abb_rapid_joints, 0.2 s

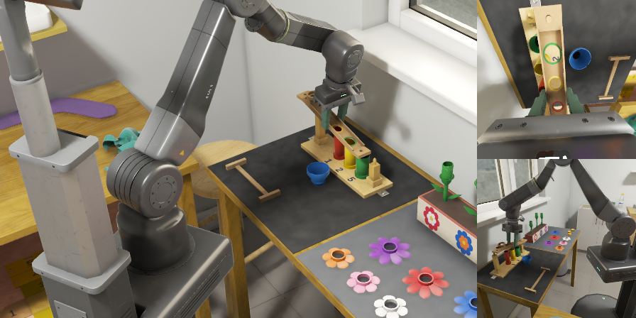R joints 14 50 70 15 57 -82, 631 -157 889, 11 20 -97, -86 50 0, 37. Torso joints 454. Base. Camera -939 -897 1966, 69 46 -56, 50 -86 -9
MoveAbsJ [14.1,50.4,69.8,15.2,57.1,-81.9], vmax, fine, tool0;
g_MoveTo 36.9;
Set_torso [453.6];
Set_base [0.0,0.0,0.0];

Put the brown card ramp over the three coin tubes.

MoveAbsJ [16.1,53.2,64.1,16.1,60.2,-83.2], vmax, fine, tool0;
g_MoveTo 32.7;
